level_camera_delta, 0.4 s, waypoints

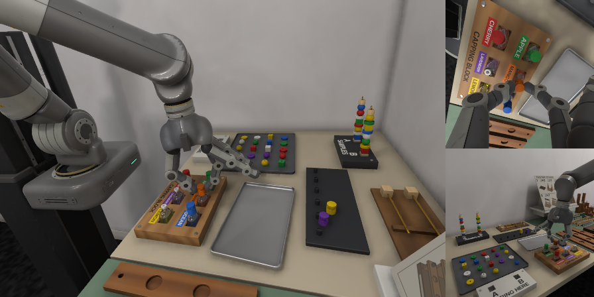R -89 314 478, 7 100 1, 99 -7 12, 13, tips 0 -20 175, 30 126 156, 0 17 178, -30 129 153. Base. Camera 391, -5 43 90, 99 11 0

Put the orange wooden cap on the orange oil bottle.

R500501501501598500487t500512495i500501499m500481492r500499501 B500500500
